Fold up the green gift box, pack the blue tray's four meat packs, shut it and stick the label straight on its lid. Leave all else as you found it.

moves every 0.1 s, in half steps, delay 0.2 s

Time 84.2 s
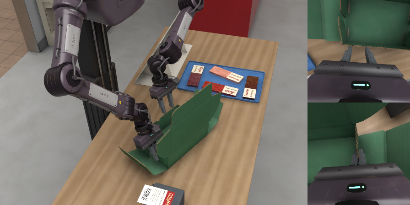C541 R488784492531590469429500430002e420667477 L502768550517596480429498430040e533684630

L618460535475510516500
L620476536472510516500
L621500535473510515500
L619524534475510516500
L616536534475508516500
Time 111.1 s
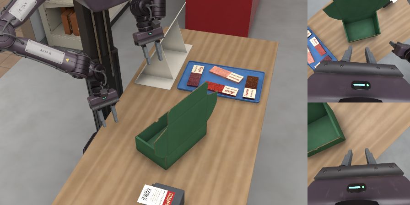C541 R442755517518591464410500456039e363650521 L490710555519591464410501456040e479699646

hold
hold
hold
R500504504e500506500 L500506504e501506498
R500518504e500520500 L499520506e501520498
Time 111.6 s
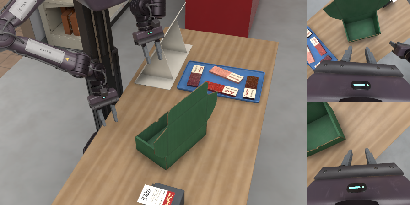C541 R442755517518591464410500456039e363650521 L490710555519591464410501456040e479699647

R500536504e502536501 L500534504e503534499
R501546503e503544499 L501546503e509542500
R500548500e503546499 L502550501e511544501
R499544502e503544499 L501546503e505542499
R500540504e500542500 L500538504e499540497
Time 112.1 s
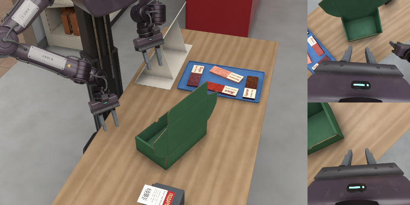C541 R442764517518591464410500456039e364657521 L490718555519591464410501456040e481705647

R501532503e500538500 L500532504e491538495
R501518503e498528499 L501520503e484532491
hold
hold
hold
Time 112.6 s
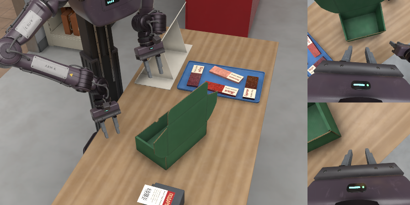C541 R442772517518591464410500456039e363668521 L490727555519591464410501456040e479716647

hold
hold
R520480477499474497500 L546500529488514498530
R540462454499448495500 L589500553476526493500e553502601
R548454449498442492500 L602498563473528491500e571492617
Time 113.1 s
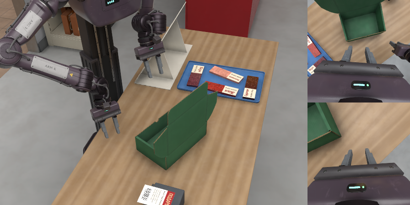C541 R443772517519591465412500453039e363668521 L491727555518591462410500457040e479716647

R547456453500444493500 L600498559474528492500e588474624
R545458450499444495500 L594504561476528493500e582450639
R544458447500442493500 L592508564479530493500e555434637
R542454446500440493500 L578524572488530493500
R542452446500438493500 L562550584501528494500
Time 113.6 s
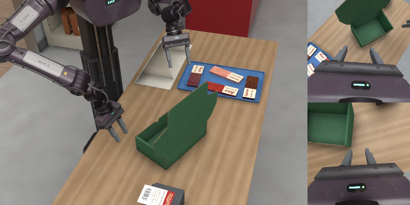C541 R456760502541589480449504414039e361660519 L518728572511578439401500483070e497710680

R544454447500438493500 L544574592514524496500
R546456448500440493500 L529586595524520498500
R545456450500438493500 L522590595529518498500
R541454448498438492500 L522590595529518498500
R540454449498440492500 L522590598529518498500
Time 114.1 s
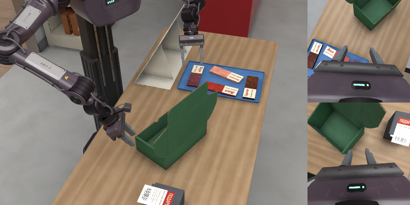C541 R468748487551586507506505400039e369658514 L532745596499584445400504507070e502695701

R539454451500440493500e625476463 L521590600529518498500
R535458458499444495500e636462472 L518580589526518499500
R529464461499454495500e637458486 L516566573522514499500
R522472466500460496500e643462504 L516558565520512498500
R516474472498472496500e613478512 L510540547514508499500
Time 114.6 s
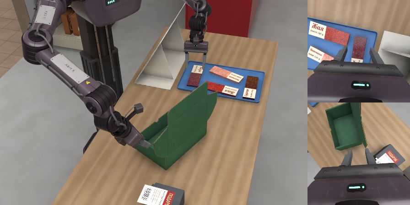C541 R478736473545582534558502419039e398653505 L538769620493595469403501525070e506688706

R508482486e554496510 L504516521
hold
R492500502
L496496500
hold
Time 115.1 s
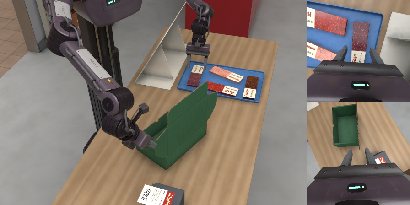C541 R482732468540582541571500429039e419647506 L540776628492597477405500530070e508687707

L500500500
R501500503 L499500497
L499500497
hold
hold
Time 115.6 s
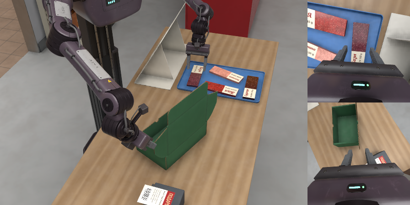C541 R482733468540582541571500429039e419648506 L540776628492597477405500530070e509688706

L498520503500504500500
L497542505501506498500
L498546503
L499538502
L499522502
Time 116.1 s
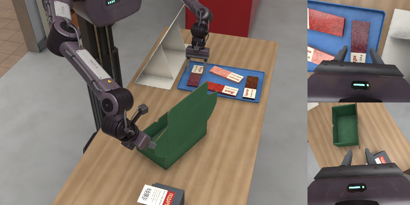C541 R481733468540582541571500429039e419648506 L540782628492597478405500532070e509689705

hold
hold
L497498501500500500460
L497500501500500500460
L499500502498500499460
L499500502498500499460
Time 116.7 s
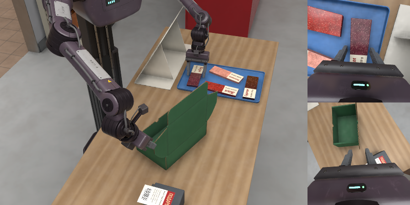C541 R481733468540582541571500429039e419648506 L540786628492597478405500532069e508691704

L499498502500500500490
L498498499499500502490
L500500500500500500490
hold
hold
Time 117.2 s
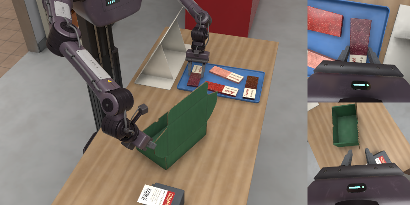C541 R481733468540582541571500429039e419648506 L540786628492597477405500532055e508691704

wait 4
L498500503
hold
hold
hold
L495446493500502500500
L491392479e515482511
L483378458500506500500e540484498
L476388438500508500500e591470485
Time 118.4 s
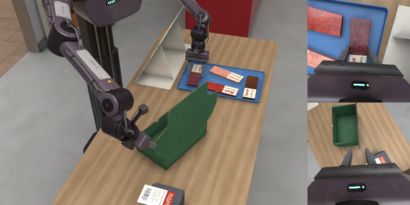C541 R482733468540582541571500429039e419648506 L540782628492597477406500533055e509689705

L474408425500510500500e625458468
L471428421499510502500e625460447
L471448421499510502500e595492430
L470470423499510502500
L468484419500510500500
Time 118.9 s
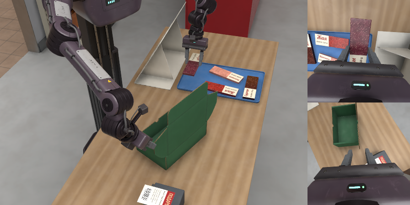C541 R481733468540582541571500429039e419648506 L534755611491597478408500539055e532681699

L466490411498510499500e532546396
L465492404498512499500e548518387
L464496401500512500500e548506380
L461496390500514500500e537502367
L456496380497514501500e526494358
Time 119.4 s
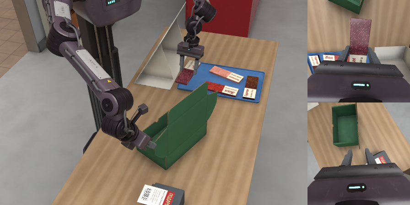C541 R481733468540582541571500429039e419648506 L525751587489597479412500548055e543690674

L455496377497514501500e520480357
L454496379500516500500e512464355
L457498378500516500500e502450356
L457504378498514499500e487442361
L459518382498514499500e462458372
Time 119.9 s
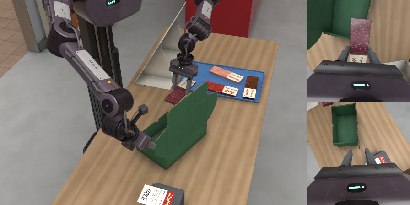C541 R481733468540582541571500429039e418648506 L514751554485597481420499560055e550686636

L463536391498514499500e440482392
L468568415497510501500
L476596440497506501500
L489616475
L497616498
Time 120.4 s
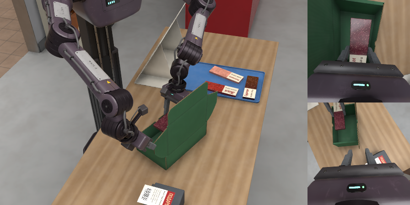C541 R481733467540582541571500429039e418647506 L503761523484597484428500570055e538678604

L500584507
L500548507497500501514
L499520506
L496506507500500500500
hold
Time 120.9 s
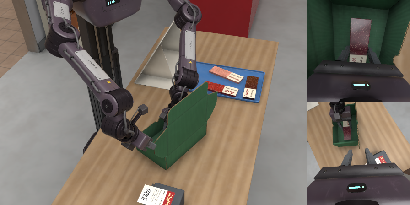C541 R481733468540582541571500429039e418647506 L502786519483597483429501571055e525685598

hold
hold
hold
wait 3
L501496505
hold
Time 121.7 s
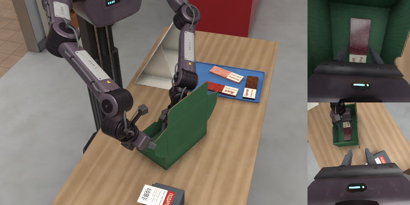C541 R481733468540582541571500429039e418647506 L502787519483597483429500571069e524686598

hold
hold
L500444504
L503392506
L521382519500498500500
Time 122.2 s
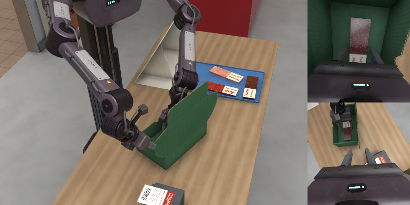C541 R481733468540582541571500429039e418647506 L502786520483597483429500571069e525686598

L538402538
L566440558500494500500
L585476576502492501500
L596490585502492501500
L598492586499492502500
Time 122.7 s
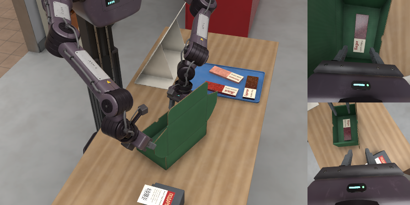C541 R481733468540582541571500429039e418647506 L513762529484597482427501568069e542680610

L596494585500492500500
L595494584502492501500
L594492581500490500500
L595494584500490500500e526472575
L595494584500492500500
